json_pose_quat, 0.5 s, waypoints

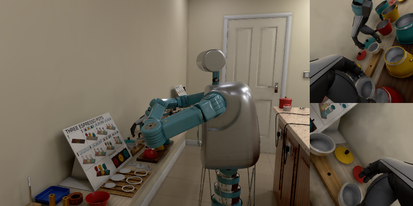R 562 -91 87, 0 -1 -100, 95 32 -1, 74, tips 15 3 125, 24 92 126, 6 90 125. L 443 77 135, 1 0 -100, -87 49 -1, 47, tips 16 -15 125, 24 -78 125, 6 -77 126. Base. Camera -18 1403 551, 30 -94 -16, -95 -31 0
{"right": {"position": [0.562, -0.091, 0.087], "rotation": [0.000, -0.584, -0.811, 0.004], "gripper": 0.074, "thumb": [0.015, 0.003, 0.125], "index": [0.024, 0.092, 0.126], "middle": [0.006, 0.090, 0.125]}, "left": {"position": [0.443, 0.077, 0.135], "rotation": [0.002, -0.505, 0.863, -0.003], "gripper": 0.047, "thumb": [0.016, -0.015, 0.125], "index": [0.024, -0.078, 0.125], "middle": [0.006, -0.077, 0.126]}, "base": [0.000, 0.000, 0.000]}

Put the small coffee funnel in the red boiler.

{"right": {"position": [0.562, -0.091, 0.086], "rotation": [-0.001, -0.585, -0.811, 0.002], "gripper": 0.072, "thumb": [0.015, 0.004, 0.125], "index": [0.024, 0.094, 0.126], "middle": [0.007, 0.090, 0.125]}, "left": {"position": [0.437, 0.082, 0.108], "rotation": [-0.002, -0.502, 0.865, -0.002], "gripper": 0.044, "thumb": [0.016, -0.017, 0.125], "index": [0.024, -0.076, 0.125], "middle": [0.006, -0.076, 0.125]}}
